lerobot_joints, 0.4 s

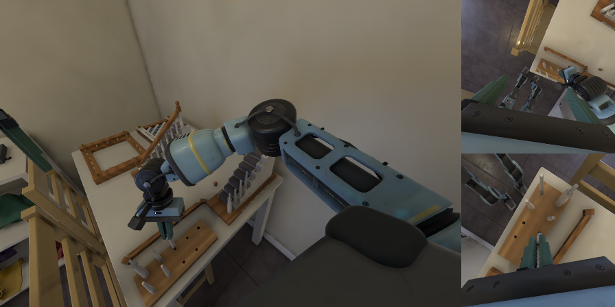R joints 120 8 -116 83 -63 64 92, 459 19 124, -23 13 -96, 47 88 1, 6. L joints 144 38 -88 99 -62 106 -86, 440 176 451, 0 0 -100, 47 -88 0, 110. Torso joints 433. Base. Head -29 38. Camera 175 -42 606, 69 -39 -62, -49 -87 0
{"right_j1.pos": 120.2, "right_j2.pos": 7.6, "right_j3.pos": -115.7, "right_j4.pos": 82.8, "right_j5.pos": -62.9, "right_j6.pos": 64.2, "right_j7.pos": 92.5, "right_grip.pos": 6, "left_j1.pos": 144.2, "left_j2.pos": 37.5, "left_j3.pos": -87.6, "left_j4.pos": 99.2, "left_j5.pos": -61.9, "left_j6.pos": 106.2, "left_j7.pos": -86.0, "left_grip.pos": 100, "t1.pos": 432.8, "forward.pos": 0.0, "left.pos": 0.0, "turn_left.pos": 0.0, "pan.pos": -29.3, "tilt.pos": 38.0}

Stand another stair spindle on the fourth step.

{"right_j1.pos": 124.9, "right_j2.pos": 14.2, "right_j3.pos": -113.1, "right_j4.pos": 81.7, "right_j5.pos": -59.5, "right_j6.pos": 72.2, "right_j7.pos": 86.0, "right_grip.pos": 0, "left_j1.pos": 144.1, "left_j2.pos": 37.5, "left_j3.pos": -87.6, "left_j4.pos": 99.2, "left_j5.pos": -61.9, "left_j6.pos": 106.2, "left_j7.pos": -86.0, "left_grip.pos": 100, "t1.pos": 432.9, "forward.pos": 0.0, "left.pos": 0.1, "turn_left.pos": 0.0, "pan.pos": -29.4, "tilt.pos": 38.0}
